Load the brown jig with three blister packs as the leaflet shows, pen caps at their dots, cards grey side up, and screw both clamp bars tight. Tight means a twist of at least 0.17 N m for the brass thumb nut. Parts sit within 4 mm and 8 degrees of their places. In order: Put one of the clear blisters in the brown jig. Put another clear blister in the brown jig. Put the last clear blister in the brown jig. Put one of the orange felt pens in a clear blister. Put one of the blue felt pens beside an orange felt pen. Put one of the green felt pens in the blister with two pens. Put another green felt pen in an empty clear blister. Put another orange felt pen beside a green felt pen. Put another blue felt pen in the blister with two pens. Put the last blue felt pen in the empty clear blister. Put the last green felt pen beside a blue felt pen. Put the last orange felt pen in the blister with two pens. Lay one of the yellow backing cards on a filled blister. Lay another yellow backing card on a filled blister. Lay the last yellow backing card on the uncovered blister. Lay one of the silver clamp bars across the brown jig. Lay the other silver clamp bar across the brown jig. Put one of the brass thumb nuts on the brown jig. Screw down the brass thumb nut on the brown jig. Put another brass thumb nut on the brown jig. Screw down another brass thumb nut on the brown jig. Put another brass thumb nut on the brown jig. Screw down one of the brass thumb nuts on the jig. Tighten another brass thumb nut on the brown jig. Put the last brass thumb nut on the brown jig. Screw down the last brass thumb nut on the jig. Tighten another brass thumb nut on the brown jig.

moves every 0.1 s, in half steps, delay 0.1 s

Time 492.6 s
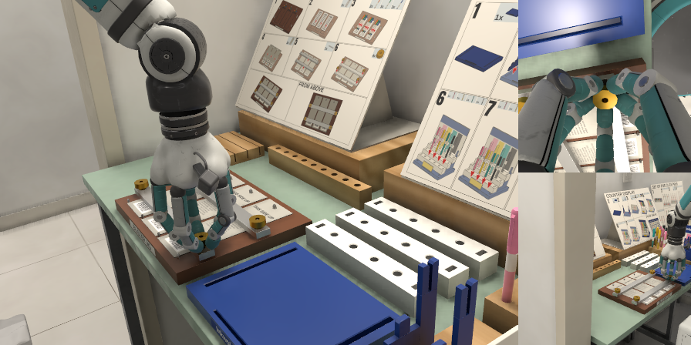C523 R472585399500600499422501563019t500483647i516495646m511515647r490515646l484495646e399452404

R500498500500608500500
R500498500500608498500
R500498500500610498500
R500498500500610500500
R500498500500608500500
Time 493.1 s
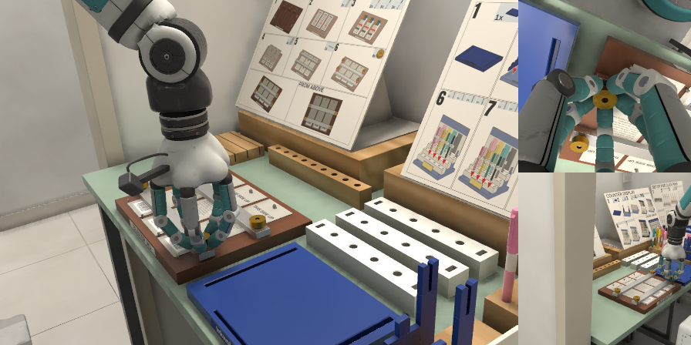C523 R472585399500600499510501599019t500483647i516495646m511515647r490515646l484495646e399452404

R500498500500608500500
R500498500500608500500
R500498500500608500500
R500498500500608498500
R500498500500608498500
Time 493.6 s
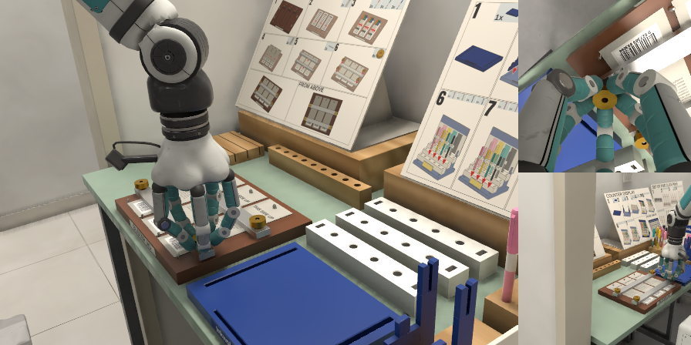C523 R472585399499600500589501545019t500483647i516495646m511515647r490515646l483495646e399452404

R500498500500608500500
R502498500502608500500
R502498500500608500500
R500498498500608500500
R500498498500608498500
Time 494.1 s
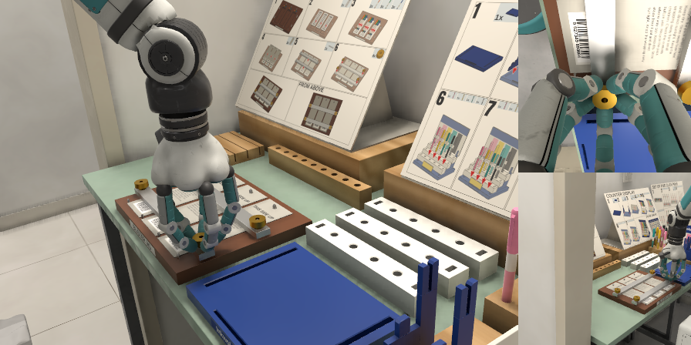C523 R472585399499600501586501449019t500483647i516495646m511515647r490514646l483494647e399452404

R500498498500608498500
R500498498500604500500
R500498498500604500500
R500498498500604500500
R500498498500602500500
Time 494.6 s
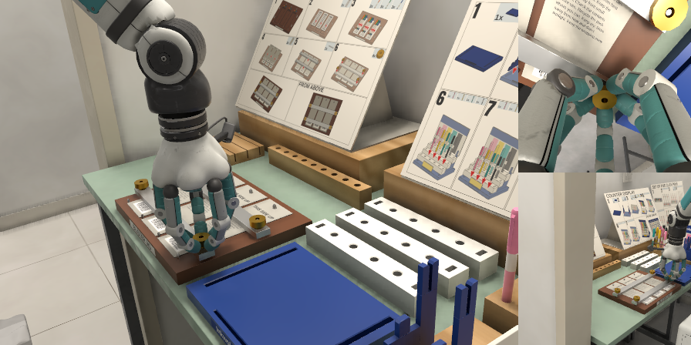C523 R472585399500600501505501400019t500483647i516495646m511515647r490514646l483494647e399452404

R500498498500602500500
R498498498500602500500
R498498498500604500500
R498498500500604500500
R498496500498598500500
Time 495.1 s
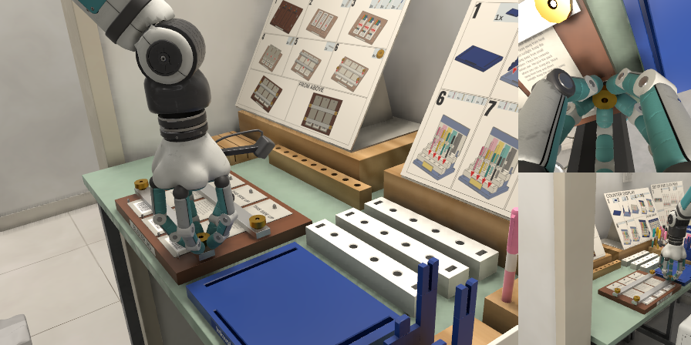C523 R473585399501600500421501438019t500483647i516495646m511515647r490514646l483494647e399452404

R498496500498564500500
R498498500500526500500
hold
Rm490489492
Rt500507496i492502496m492491494r505492495l509505495
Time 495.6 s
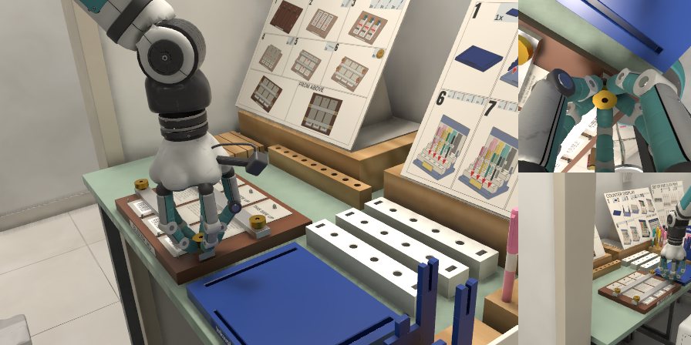C523 R473585399501600500402500482019t500483647i516495646m511515647r490515646l483495647e399452404

R498498500500498500500t500503499i497501499m497497498r502497498l504502498
R498498500500496500500t500499500i501500500m500501500r500501500l499500500
R498498500500494500500
R498498498500488500500t500499500m500501500r499500500l499500500
R498500498500456500500t500499500i500499500r499500500l499500500
R498500498500418500500t500497500i502499500m501502500r498502500l497499500
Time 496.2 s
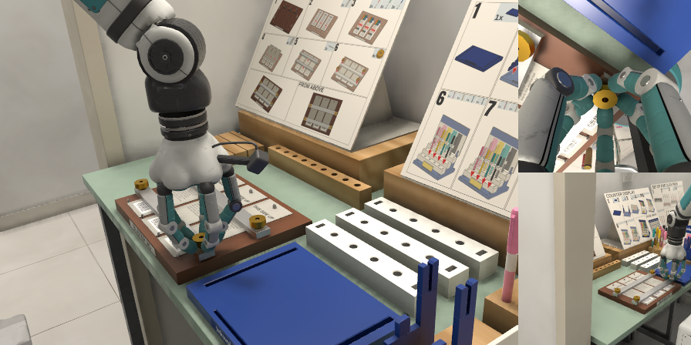C523 R473585399501600499402500479023t500482647i518495646m512516647r489516646l482494647e399452404

R500500500500400500500i503498499
R500500500502396500500m502502500
R500500500502396500500t500499500i501499500
R498498498500396500500
R498498498500396500500
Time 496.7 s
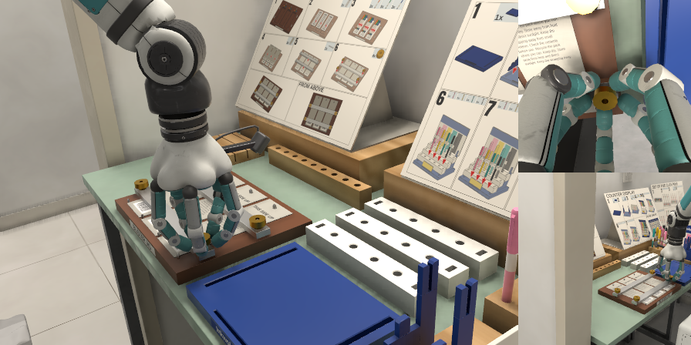C523 R473585400501600500455501411028t500479647i521493646m513518647r487518646l479493647e399452404

R498498498500396500500m500500499
R500498498500396500500
R500498498502396500500
R500500500502396500500
R498500500500396500500
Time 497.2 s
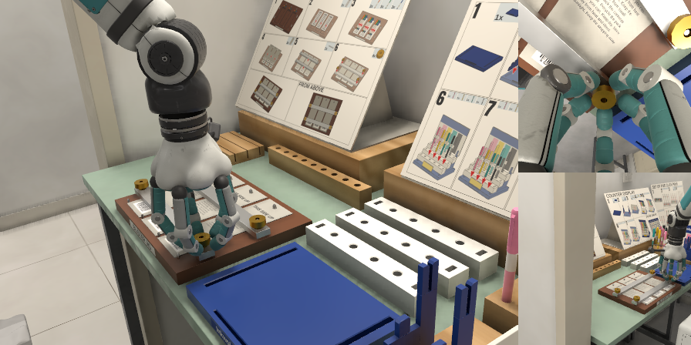C523 R473585399500600501548501412028t500478647i521493646m513518646r487518646l479493647e399452404

R498498498500396500500
R498498498500396500500
R500498498500394500500
R500498500500392500500
R498498500500392500500
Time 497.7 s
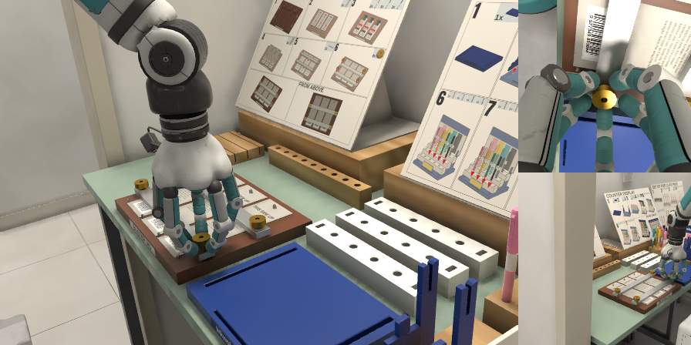C523 R473585399499600501599501490028t500478647i521493646m513518646r487518646l479493647e399452404

R498500500500392500500
R498500498500392500500
R500498498500392500500
R498498500500392500500
R498498500500390500500
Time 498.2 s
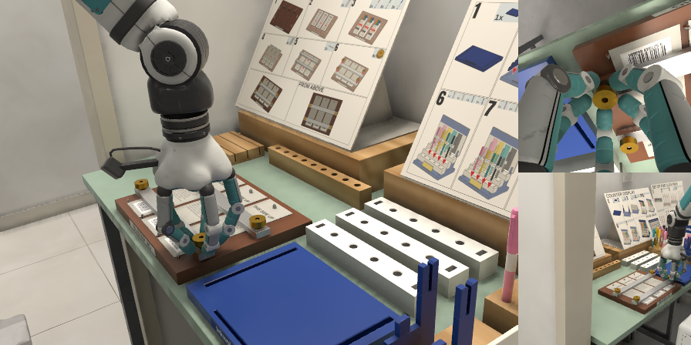C523 R472585399499600500562501579028t500478647i521493646m513518646r487518646l479493647e399453404

R498498500500390500500
R500498498500392500500
R500500498500392500500
R498500498500394500500
R498498500500396500500
